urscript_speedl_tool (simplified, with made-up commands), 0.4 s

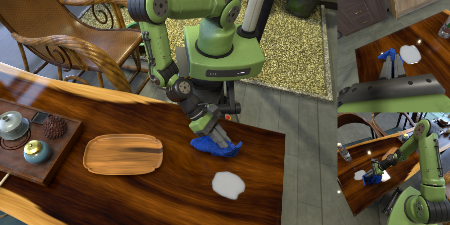R 176 696 405, 66 60 -46, -57 0 -82, 10. Camera 809, 0 80 60, 100 0 0

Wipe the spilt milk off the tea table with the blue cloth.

speedl(in_tool([0.085, 0.152, 0.135, -0.37, 0.06, 0.28]), a=5)
rq_move(241)
